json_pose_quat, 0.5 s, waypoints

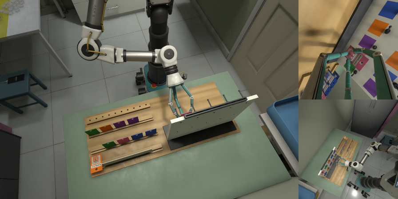R 557 26 85, 82 14 -56, 55 10 83, 27, tips 0 -9 200, 24 13 201, -21 11 201. Base. Camera 851 -149 889, -44 3 -90, 13 99 -4
{"arm": {"position": [0.557, 0.026, 0.085], "rotation": [0.303, 0.566, 0.678, 0.359], "gripper": 0.027, "thumb": [0.000, -0.009, 0.200], "index": [0.024, 0.013, 0.201], "middle": [-0.021, 0.011, 0.201]}, "base": [0.000, 0.000, 0.000]}

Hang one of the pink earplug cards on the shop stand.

{"arm": {"position": [0.581, 0.030, 0.084], "rotation": [0.303, 0.564, 0.678, 0.360], "gripper": 0.024, "index": [0.022, 0.013, 0.200], "middle": [-0.018, 0.010, 0.200]}}
